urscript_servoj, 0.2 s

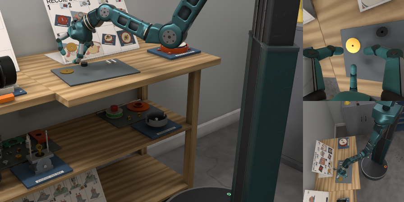R joints 21 21 89 14 -49 159, 616 -184 71, 36 -12 -92, -92 7 -38, 56, tips 0 -36 142, 31 18 142, -31 18 142. Torso joints 722. Base. Camera 351 1373 555, -3 -92 -40, -100 3 2
servoj([0.3706, 0.3708, 1.5491, 0.2469, -0.8580, 2.7795])
rq_move(159)
set_thumb([0.000, -0.036, 0.142])
set_index([0.031, 0.018, 0.142])
set_middle([-0.031, 0.018, 0.142])
set_torso([0.722])
set_base([0.000, 0.000, 0.0000])

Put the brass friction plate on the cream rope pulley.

servoj([0.3672, 0.3702, 1.5410, 0.2472, -0.8460, 2.7803])
set_index([0.032, 0.018, 0.142])
set_middle([-0.032, 0.019, 0.142])
set_base([0.000, 0.000, -0.0005])
